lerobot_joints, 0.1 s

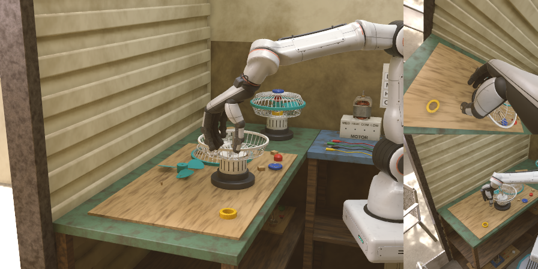R joints -9 -4 105 -46 68 39, 586 19 1046, -6 5 -100, 79 -60 -7, 61, tips 22 25 176, 30 108 178, 5 108 178, -18 109 173, -39 111 155. Torso joints 412. Camera 664 1515 1490, -1 -96 -26, -100 1 0
{"j1.pos": -9.4, "j2.pos": -3.7, "j3.pos": 105.0, "j4.pos": -46.0, "j5.pos": 67.9, "j6.pos": 38.7, "grip.pos": 45, "thumb_x.pos": 21.5, "thumb_y.pos": 25.5, "thumb_z.pos": 176.3, "index_x.pos": 29.7, "index_y.pos": 107.6, "index_z.pos": 178.1, "middle_x.pos": 5.1, "middle_y.pos": 107.5, "middle_z.pos": 178.2, "ring_x.pos": -17.8, "ring_y.pos": 108.7, "ring_z.pos": 172.9, "little_x.pos": -39.1, "little_y.pos": 111.3, "little_z.pos": 155.1, "t1.pos": 412.2}

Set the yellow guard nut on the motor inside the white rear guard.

{"j1.pos": -15.2, "j2.pos": -3.3, "j3.pos": 110.5, "j4.pos": -48.7, "j5.pos": 61.7, "j6.pos": 47.3, "grip.pos": 45, "thumb_x.pos": 21.5, "thumb_y.pos": 25.3, "thumb_z.pos": 176.3, "index_x.pos": 29.8, "index_y.pos": 108.1, "index_z.pos": 178.1, "middle_x.pos": 5.1, "middle_y.pos": 106.7, "middle_z.pos": 178.2, "ring_x.pos": -17.8, "ring_y.pos": 108.7, "ring_z.pos": 172.9, "little_x.pos": -38.8, "little_y.pos": 110.7, "little_z.pos": 155.1, "t1.pos": 412.2}
